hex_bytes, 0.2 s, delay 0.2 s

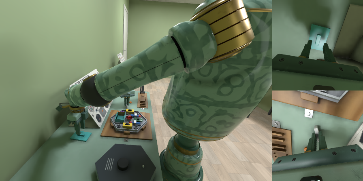R -47 478 865, -1 100 0, -91 -1 -41, 9. L -268 463 533, 1 100 0, 14 0 99, 36. Base. Camera 512, 2 38 92, 100 -6 0

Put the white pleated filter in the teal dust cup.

86884469B7FB7FE72AFF5800800800800800800ACA800800800
